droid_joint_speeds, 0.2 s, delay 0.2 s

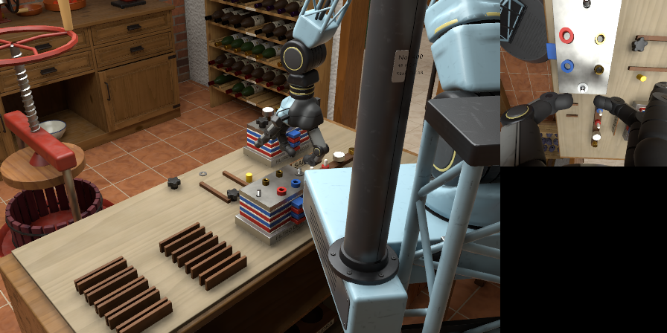R joints -1 38 20 122 -30 25 7, 571 158 170, -1 0 -100, 80 60 -1, 33, tips 0 -29 157, 30 122 160, 0 27 160, -30 125 157. Torso joints 685. Base. Camera -529 393 810, 86 -8 -51, -10 -99 -1

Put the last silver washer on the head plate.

[-0.13, 0.14, 0.04, -0.32, 0.07, 0.20, 0.03, 0.78, 0.000, 0.000, 0.000, 0.000, 0.000, 0.000, 0.000, 0.000, 0.000, 0.000, 0.000, 0.000, -0.001, 0.000, 0.000, 0.00]
